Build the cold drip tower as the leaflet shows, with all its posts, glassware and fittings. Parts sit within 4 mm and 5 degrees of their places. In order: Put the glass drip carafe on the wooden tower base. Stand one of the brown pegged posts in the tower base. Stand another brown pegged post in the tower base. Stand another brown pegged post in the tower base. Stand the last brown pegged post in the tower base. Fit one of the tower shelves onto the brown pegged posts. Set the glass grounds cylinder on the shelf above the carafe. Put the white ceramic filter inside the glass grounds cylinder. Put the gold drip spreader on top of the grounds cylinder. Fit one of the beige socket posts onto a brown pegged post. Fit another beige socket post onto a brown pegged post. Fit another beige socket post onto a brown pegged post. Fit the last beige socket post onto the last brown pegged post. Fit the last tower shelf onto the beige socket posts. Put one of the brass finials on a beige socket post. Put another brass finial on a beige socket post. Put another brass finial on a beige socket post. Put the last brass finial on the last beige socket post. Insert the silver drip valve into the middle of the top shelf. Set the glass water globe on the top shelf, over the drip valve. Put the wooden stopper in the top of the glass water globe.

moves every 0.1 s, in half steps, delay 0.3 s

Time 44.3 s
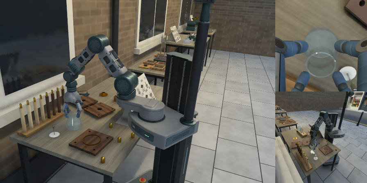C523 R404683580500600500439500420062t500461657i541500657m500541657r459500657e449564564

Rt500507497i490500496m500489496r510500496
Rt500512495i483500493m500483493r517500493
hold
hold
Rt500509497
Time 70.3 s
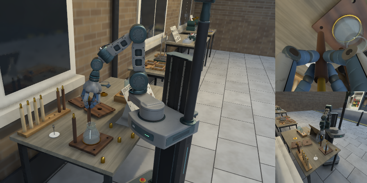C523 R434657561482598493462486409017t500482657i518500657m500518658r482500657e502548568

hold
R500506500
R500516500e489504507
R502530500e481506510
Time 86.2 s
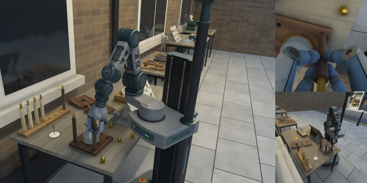C523 R450671514481598506417487446017t500483657i518500657m500519657r482500656e490551547

Rt500506498i491500496m500491496r508500497
Rt500501499i498500499m500498499r501500499
Rt500498500i502500500m500502500r498500500
Rt500496500i504500500m500504500r496500500
Rt500493500i506500500m500506500r494500500
Rt500493500i506500500m500506500r494500500
Rt500496500i503500500m500502500r497500500
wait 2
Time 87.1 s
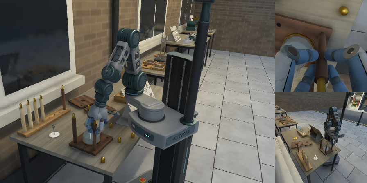C523 R450671514481598506417487446029t500477657i523500657m500524657r477500657e490551546

hold
R500482500t500496500i504500500m500504500r496500500
R500460500
R500432500
R500410500
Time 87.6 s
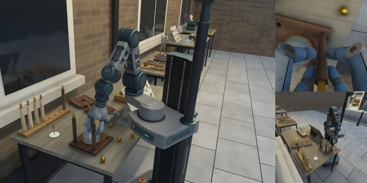C523 R450670514481598506417487446034t500474658i526500657m500526657r474500657e491551547

R498398502
R491398509500500498500
R475408530499500492500
R458420551499500488500
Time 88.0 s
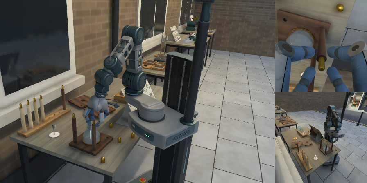C523 R450652514481598505417486445040t500471658i529500657m500529657r471500657e498548559

R442436567497500484500
R433452577498500482500
R429470586497502484500
R428482590497502486500
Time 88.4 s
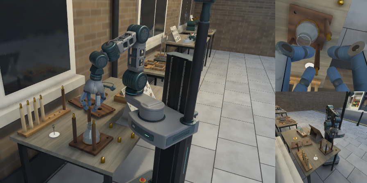C523 R443635523488599503417492445040t500471658i529500657m500529657r471500657e503548565

R430492590497500490500
R430498592499500494500
R432502591
R434506591e450518516
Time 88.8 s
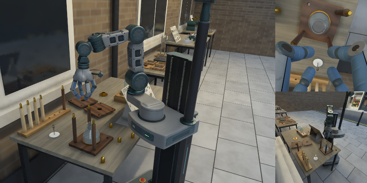C523 R428631542499600500416499446040t500471658i529500657m500529657r471500657e496549563

R434508591e448522522
R434510593
R432512591
R432514589
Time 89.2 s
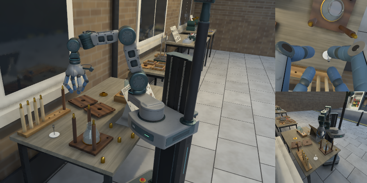C523 R415631561501600500416501446040t500471658i529500657m500529657r471500657e484552566

R434514589
R434516589
R436518591504502504500
R438518591503502506500
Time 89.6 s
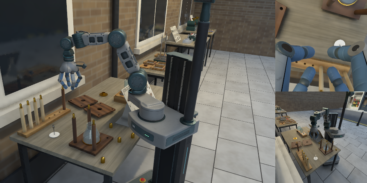C523 R401634580501600499416500446040t500471658i529500657m500529657r471500657e471558572

R442520591507500513500
R444524594511500517500e469540532
R450528594512500519500e477540534
R456532597512500519500
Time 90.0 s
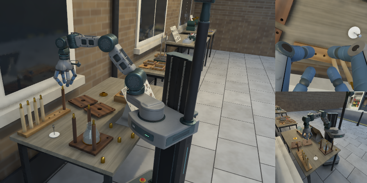C523 R388638600497600501416498446040t500471658i529500657m500529657r471500657e459567579

R458534595511502517500
R461532587509502515500
R468526566
R478516544503500506500
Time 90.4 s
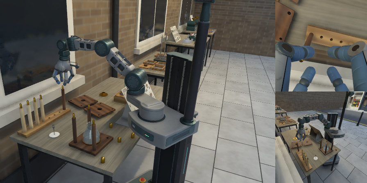C523 R379644620486599508416493446040t500471658i529500657m500529657r471500657e454576586

R486508521
hold
hold
R500498498
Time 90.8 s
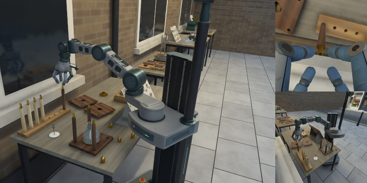C523 R374648631482598510417490446040t500471658i529500657m500529657r471500657e450583591

hold
R500506500
R500518500
R500538500
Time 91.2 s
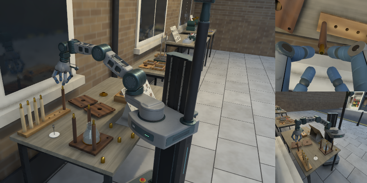C523 R374648631481598511417490446040t500471658i529500657m500529657r471500657e450582591

R500560500
R500574500
R500578498e497526508
R500566498e497526508
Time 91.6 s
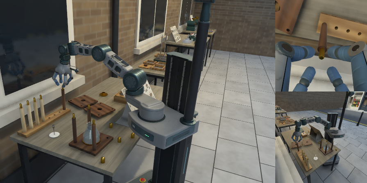C523 R374655631481598511417490446040t500471658i529500657m500529657r471500657e450584591

R502548500
R500528500
hold
hold
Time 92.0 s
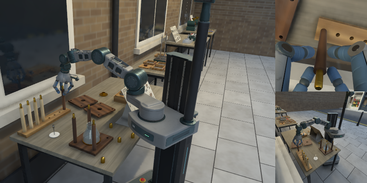C523 R374669631481598511417490446040t500471658i529500657m500529657r471500657e449589593

hold
Rt500512500i489500500m500489500r510500500
hold
Rt500513499i488500500m500489500r511500500
Rt500506499i495500500m500495500
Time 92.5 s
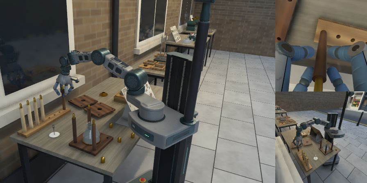C523 R374671631481598511417490446039t500471658i529500657m500529657r471500657e449589593

Rt500501500i499500500m500499500r500500499
Rt500504497i494500496m500493496r506500497
Rt500508495i488500493m500487493r511500494
Rt500511495i485500492m500484492r515500493
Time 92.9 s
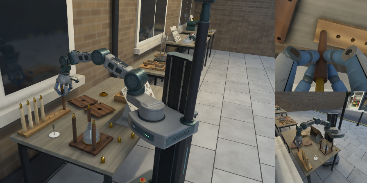C523 R374671631481598511417490446019t500482658i519500658m500520658r480500658e449589593

Rt500510495
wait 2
R500482500
R502460498
R508430495
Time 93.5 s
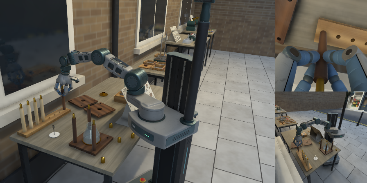C523 R374671631481598511417490446017t500483657i518500657m500519657r481500657e449589593

R519412488500498500500
R538406475
R555410464e564428481
R568420456500498498500
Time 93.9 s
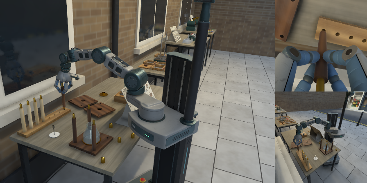C523 R375661630481598511417490446017t500483657i518500657m500519657r482500657e452582591

R576430452
R581446447
R581460449498498500500
R566474457
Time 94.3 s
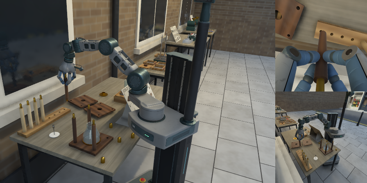C523 R386643623481597511417490444017t500483657i518500657m500519657r482500657e467567586

R547484472498498498500
R523494484
R506498495
hold
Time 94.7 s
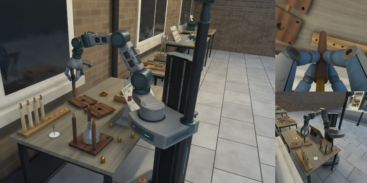C523 R401635613480597511418489444017t500483657i518500657m500519657r482500657e481557582

hold
hold
B498500498
B490500491
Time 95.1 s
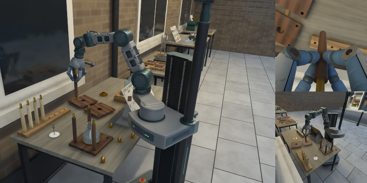C523 R403635612481598510418490443017t500483657i518500657m500519657r482500657e482557581

B479500482
R506498504 B469501472
R506498504 B460501464
B451502457
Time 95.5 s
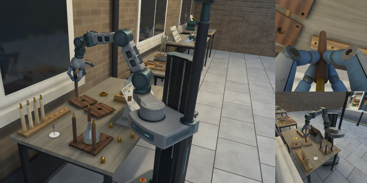C523 R406635616481598511417490445017t500483657i518500657m500519657r482500657e486557585

B444502452
R504498502 B438503446
B435503444
B433504442
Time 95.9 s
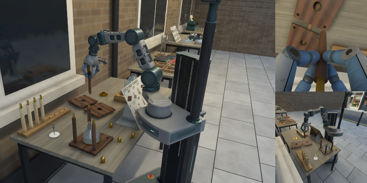C523 R431635642483598513411490455017t500483657i518500657m500519657r482500657e509557604

B434504443
Rt500509496m500484492r513501493 B436503445
B439503450
B445503453
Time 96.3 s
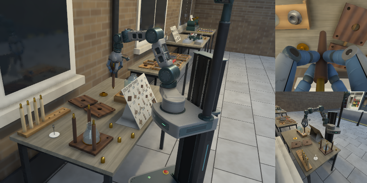C523 R474635676485598516405490471017t500483657i518500657m500519657r482500657e545557624

B452502459
B461501468
B471501476
B481501483
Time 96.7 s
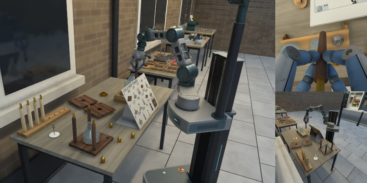C523 R517635699487598518402490486017t500483657i518500657m500519657r482500656e577557636

R494500498 B491501492
B498500490
B501500475
R504500502 B501500455
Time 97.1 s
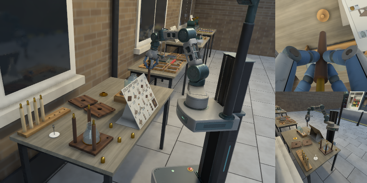C523 R536635706488598518401490492017t500483657i518500657m500519657r482500656e589557640

B500501442
B500501438
B501501442
R500498500 B501501452
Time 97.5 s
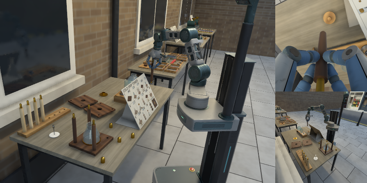C523 R548635713491598520400490501017t500483657i518500657m500519657r482500656e596557643

B500501469
R500500498 B500501488
R496500498
hold
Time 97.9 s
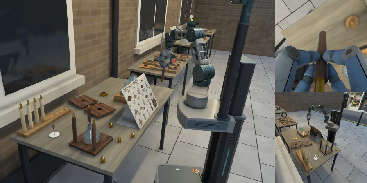C523 R571635722494598521402490517017t500483657i518500657m500519657r482500656e606557645

hold
hold
hold
B501500500
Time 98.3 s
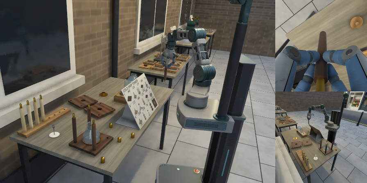C523 R572635723494598521402490518017t500483657i518500657m500519657r482500656e606557645

B509500500
B522500499
B535500497
B546499494
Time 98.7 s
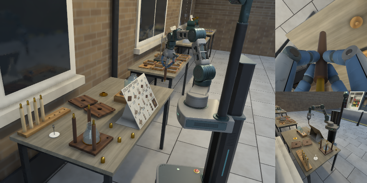C523 R571635723494598521402490518017t500483657i518500657m500519657r482500656e604557645

B555499494
B559499496
B559499497
B556499498
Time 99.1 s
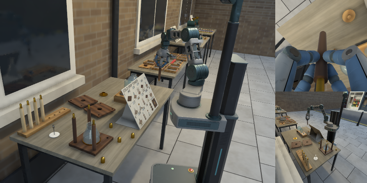C523 R554635724494598521402490517017t500483657i518500657m500519657r482500656e585557647

B549499499
B538499500
B524499500
Rt500508496i487501493m500484491r513501493 B510499501
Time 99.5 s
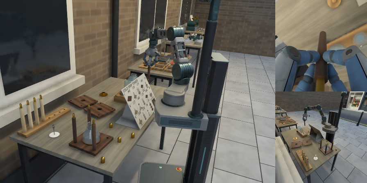C523 R530635727494598521402490518017t500483657i518500657m500519657r482500656e561557649

hold
hold
hold
hold
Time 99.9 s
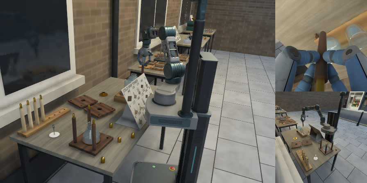C523 R522635728494598521402490518017t500483657i518500657m500519657r482500656e555557650

hold
hold
R493498483 B500500500
R485498463500498500500
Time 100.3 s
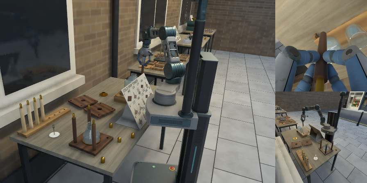C523 R521635728494598521402490518017t500483657i518500657m500519657r482500656e555557650

R473494436
R463494415500496500500
R456494400500494500500
R457494396500494500500
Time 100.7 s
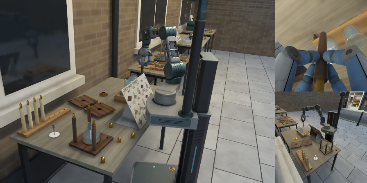C523 R519635723494598521402490517017t500483657i518500657m500519657r482500656e556554645

R457494394498494500500
R455494394498494500500
R455494396498492500500
R455494396498492500500
